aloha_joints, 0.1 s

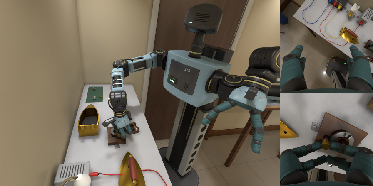R joints 78 15 -91 82 85 -88 153, 449 -9 39, -13 -1 -99, 8 -100 0, 15, tips 19 -16 109, 19 15 109, -19 6 109, -19 -7 109. L joints 70 121 -33 140 -68 86 -46, 316 376 317, 42 8 -90, 27 -96 4, 112, tips 19 66 131, 19 -66 131, -19 -66 131, -19 66 131. Torso joints 662. Base. Camera 720 496 583, -51 -73 -46, -84 53 10
[1.222, 2.105, -0.571, 2.439, -1.195, 1.504, -0.805, 1.00, 0.019, 0.066, 0.131, 0.019, -0.066, 0.131, -0.019, -0.066, 0.131, -0.019, 0.066, 0.131, 1.354, 0.256, -1.580, 1.427, 1.491, -1.534, 2.669, 0.13, 0.019, -0.016, 0.109, 0.019, 0.015, 0.109, -0.019, 0.006, 0.109, -0.019, -0.007, 0.109, 0.662, 0.000, 0.000, 0.000]

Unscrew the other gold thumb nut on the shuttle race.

[1.222, 2.106, -0.571, 2.439, -1.195, 1.504, -0.805, 1.00, 0.019, 0.066, 0.131, 0.019, -0.066, 0.131, -0.019, -0.066, 0.131, -0.019, 0.066, 0.131, 1.354, 0.256, -1.580, 1.427, 1.491, -1.534, 2.669, 0.00, 0.019, 0.003, 0.091, 0.019, -0.010, 0.081, -0.019, -0.016, 0.080, -0.019, 0.015, 0.080, 0.662, 0.000, 0.000, 0.000]
